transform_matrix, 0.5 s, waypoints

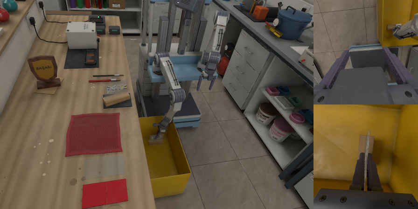R 532 -224 209, 1 -30 -95, -100 0 0, 5. L 560 60 742, 0 0 -100, 0 -100 0, 80. Camera 1564 -568 1607, -70 21 -68, 20 97 9
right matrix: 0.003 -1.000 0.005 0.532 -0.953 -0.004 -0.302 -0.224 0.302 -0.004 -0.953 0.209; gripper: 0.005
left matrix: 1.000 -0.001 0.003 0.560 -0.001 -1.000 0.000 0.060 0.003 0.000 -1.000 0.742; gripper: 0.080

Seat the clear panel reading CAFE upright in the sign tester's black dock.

right matrix: 0.003 -1.000 0.002 0.531 -0.953 -0.004 -0.304 -0.224 0.304 -0.001 -0.953 0.284; gripper: 0.000
left matrix: 1.000 -0.001 0.003 0.560 -0.001 -1.000 0.000 0.060 0.003 0.000 -1.000 0.744
